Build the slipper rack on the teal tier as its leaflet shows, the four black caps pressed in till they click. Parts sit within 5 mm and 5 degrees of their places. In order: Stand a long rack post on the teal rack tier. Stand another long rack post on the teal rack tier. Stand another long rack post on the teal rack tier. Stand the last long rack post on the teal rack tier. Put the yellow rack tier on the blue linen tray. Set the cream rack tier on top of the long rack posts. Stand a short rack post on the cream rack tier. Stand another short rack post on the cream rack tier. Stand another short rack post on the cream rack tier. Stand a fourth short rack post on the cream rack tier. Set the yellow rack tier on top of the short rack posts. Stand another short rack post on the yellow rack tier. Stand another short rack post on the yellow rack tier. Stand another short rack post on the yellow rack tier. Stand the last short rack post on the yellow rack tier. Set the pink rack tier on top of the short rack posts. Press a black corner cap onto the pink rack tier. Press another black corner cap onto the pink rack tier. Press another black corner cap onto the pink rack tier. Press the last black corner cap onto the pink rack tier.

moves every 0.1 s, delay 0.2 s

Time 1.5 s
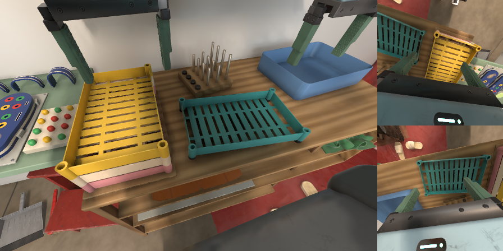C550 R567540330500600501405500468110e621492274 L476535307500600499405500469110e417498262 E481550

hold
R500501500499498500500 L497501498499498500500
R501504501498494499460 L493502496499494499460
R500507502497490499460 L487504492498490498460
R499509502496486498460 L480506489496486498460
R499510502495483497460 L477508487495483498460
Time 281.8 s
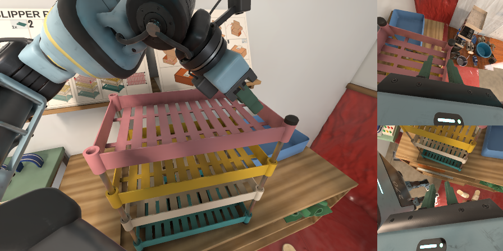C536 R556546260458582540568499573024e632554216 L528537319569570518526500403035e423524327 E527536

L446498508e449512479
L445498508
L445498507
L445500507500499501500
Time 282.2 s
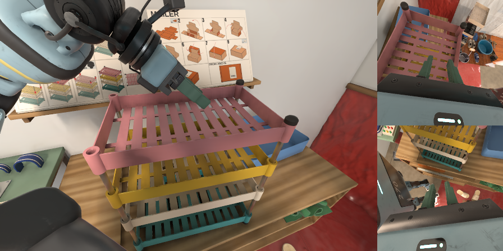C536 R556547260458582540568499573024e632554216 L505537323569570518526500403035e400531320 E527536

L445498508
L446499507
L446502508
L446505509499499501500
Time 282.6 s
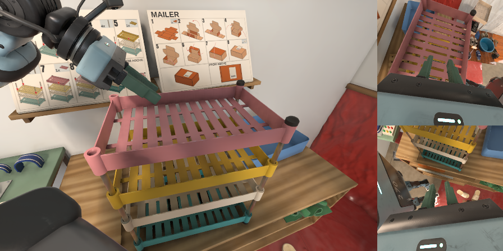C536 R556547260458582540568499573024e632554216 L481536326569570519527500404035e381538307 E527536

L448509510500498501500
L453513511e479515465
L459518512500499500500e484515469
L466522512500499500500e488513473
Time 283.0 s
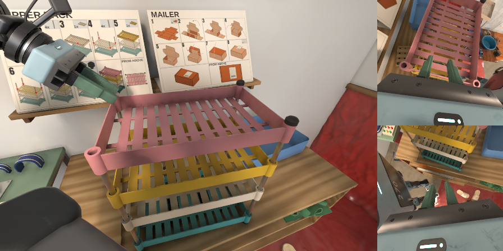C536 R556547260458582540568499573024e632554216 L458539330568570520528500404035e368544290 E527536

L472526513500498501500
L477532513
L481538515
L485543517500498500500
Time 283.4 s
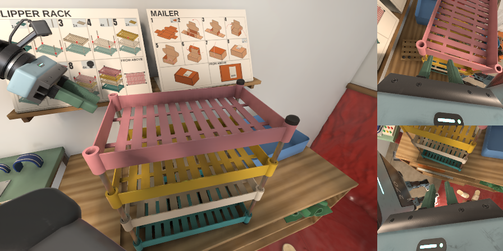C536 R556546260458582540568499573024e632553216 L444548335568570521530500405035e361549277 E527536

L489547519e497504489
L492550520500498501500e498503494
L495551521500497501500e500501500
L497552521500497500500e502501506
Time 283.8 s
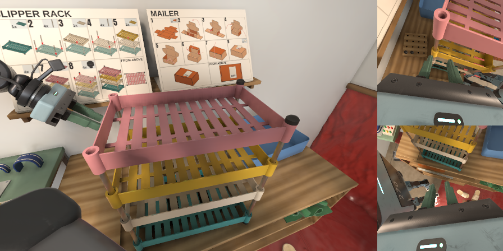C536 R556546260458582540568499573024e632554216 L438567342568570522531499405035e359551270 E527536

L500550522500497500500
L502547523500496501500
L504546524500496501500
L505543524500495501500
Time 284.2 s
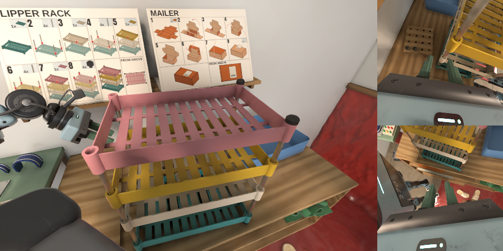C536 R556546260458582540568499573024e632553216 L437589352566571525536499407035e360551272 E527536

L505539524500495501500
L506535524500495500500
L507532525500494500500
L507530526500493501500
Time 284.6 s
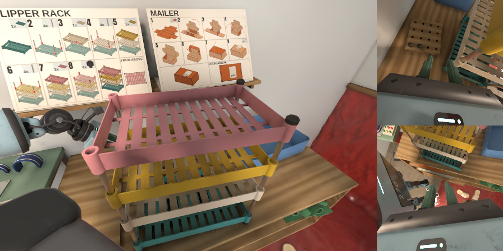C536 R556546260458582540568499573024e632553216 L439607362564571529542499409035e363550282 E527536

L508528527500493501500
L508527529500492501500
L509526531501491501500e520503529
L510526532500491501500
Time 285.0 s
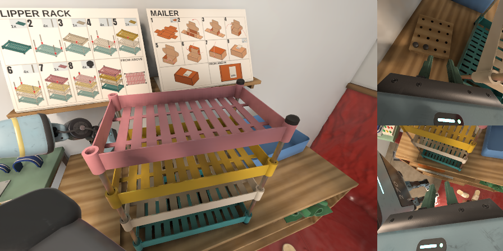C536 R556546260458582540568499573024e632553216 L443620374560572535551499414035e369551293 E527536

L511525534500491500500
L511527531500491500500
L510522525500493501500
L507516516500496501500
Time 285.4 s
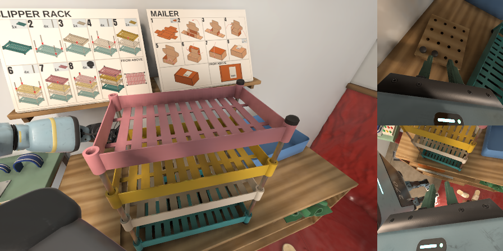C536 R556546260458582540568499573024e632554216 L447630386555573541560500420035e380554306 E527536

L503509508500498500500
hold
L500500500
hold
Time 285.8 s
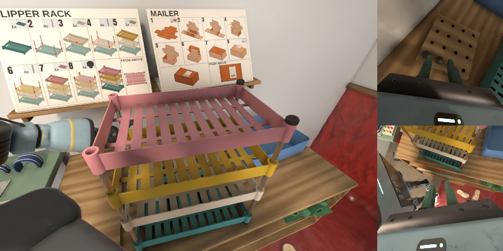C536 R556546260458582540568499573024e632554216 L450637394552573545566500425035e387557313 E527536

hold
hold
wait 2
L503506502
L506513504
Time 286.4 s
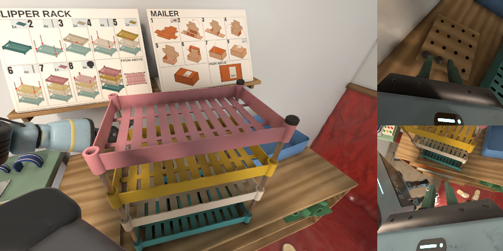C536 R556546260458582540568499573024e632554216 L450637394552573545566500425035e387557313 E527536

L508519505501500499500
L508521506
L507519506
L506514505
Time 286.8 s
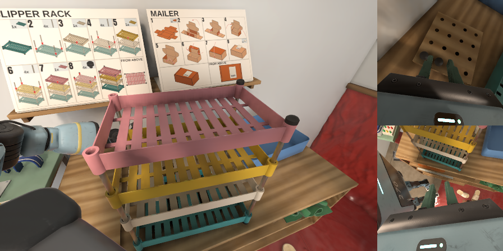C536 R556546260458582540568499573024e632554216 L452643395552572546566500425035e390561315 E527536

L503508502
hold
hold
L499500500500499500465
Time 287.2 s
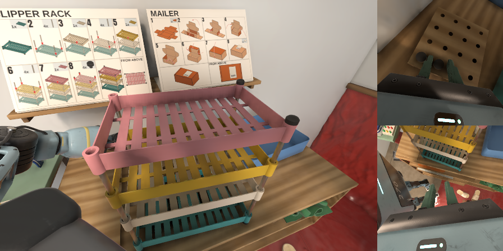C536 R556546260458582540568499573024e632554216 L455648397552572546566500425035e394566317 E527536

hold
L500500500
hold
hold
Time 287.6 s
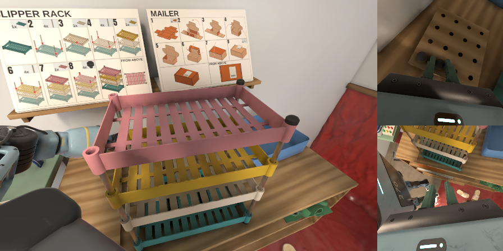C536 R556546260458582540568499573024e632554216 L455648397552572546566500425023e394565317 E527536

hold
L500492500
L500483499500501500500
L496476493500503500500
L491474484500505500500
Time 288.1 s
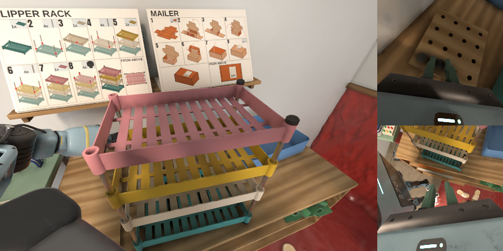C536 R556546260458582540568499573024e632554216 L455646397552572546566500425023e394564317 E527536

L486472475500508499500
L483470468500510499500
L483470466500510499500
L485471466500510499500
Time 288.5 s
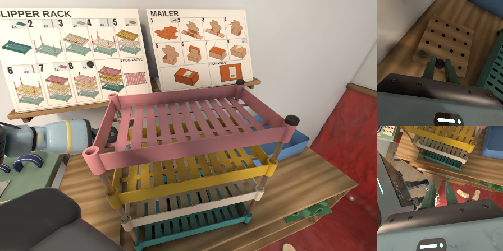C536 R556546260458582540568499573024e632554216 L450635389556571542559500420023e385558311 E527536

L487472467500511499500
L488471467500511499500
L490470467500511499500
L492470468500510499500
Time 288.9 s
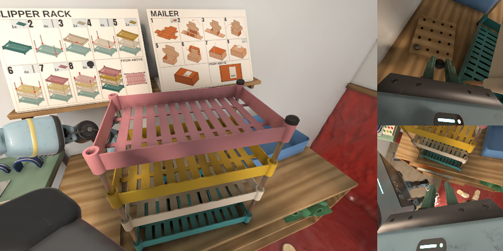C536 R556546260458582540568499573024e632554216 L443622375563571533547500412023e373553298 E527536

L494470470500509499500
L496470471500509499500e486498475
L498470471500509499500
L499469470500509498500
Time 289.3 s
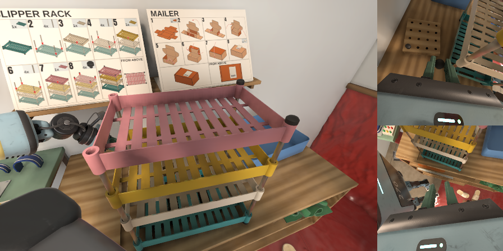C536 R556546260458582540568499573024e632554216 L440609361568570524534500406023e365549286 E527536

L501464468500510498500
L502460466500511499500
L503458464500511500500
L504457464499511500500e495502483
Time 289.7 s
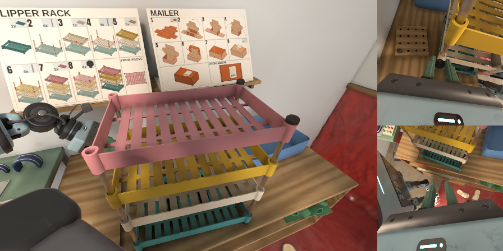C536 R556546260458582540568499573024e632553216 L440594347572568515520500402023e361548275 E527536

L505457465499510500500e496504486
L506457465500510500500e499502492
L507457465499510501500e498501494
L507457465499510502500e500501501
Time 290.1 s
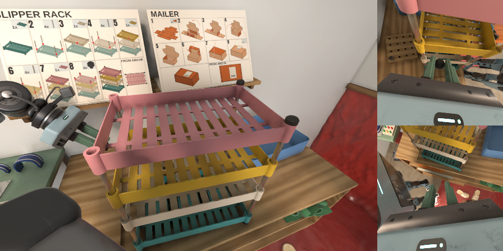C536 R556546260458582540568499573024e632554216 L441576332573568504505500400023e359549268 E527536

L508457466500509502500
L510459467500508502500
L513461468499508501500
L514466472499507501500
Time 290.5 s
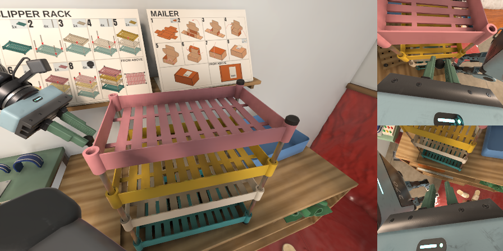C536 R556546260458582540568499573024e632554216 L444558317570571494492501400023e358549267 E527536

L513475478500505501500
L510483485500503500500
L505491492
L502497498
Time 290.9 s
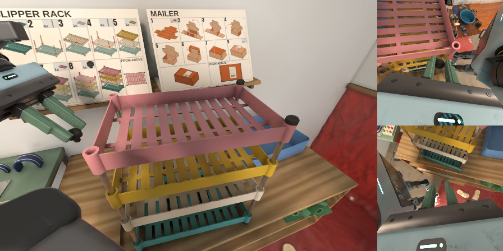C536 R556546260458582540568499573024e632554216 L449546307568572489483500401023e360548273 E527536

hold
hold
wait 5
L504495495500501501500
L509491490
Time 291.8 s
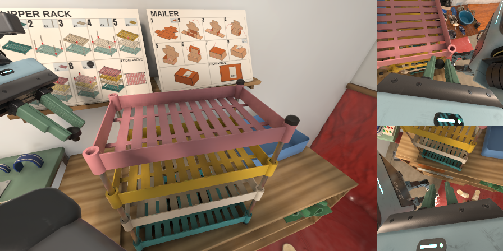C536 R556546260458582540568499573024e632554216 L450543305568572488482500402023e361547275 E527536

L514488486500502500500
L517488484
L519490485500501499500
L519494487
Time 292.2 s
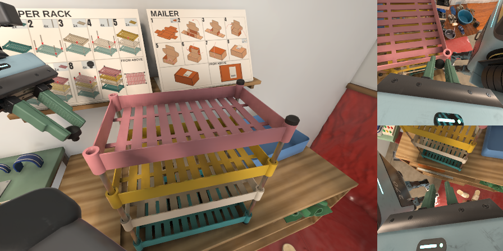C536 R556546260458582540568499573024e632554216 L454540301567573487481500402023e362546279 E527536

L515501491
L510506495
L504508498
L500507500
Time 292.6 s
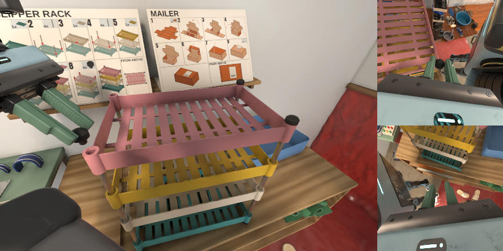C536 R556546260458582540568499573024e632554216 L461538296568572486480500402023e365544285 E527536

L500506500
L500506500
L500506501
L500505500
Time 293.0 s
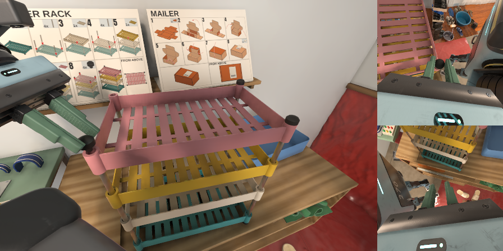C536 R556546260458582540568499573024e632554216 L462541295568572486480500402023e364545284 E527536

hold
L500501500
hold
hold
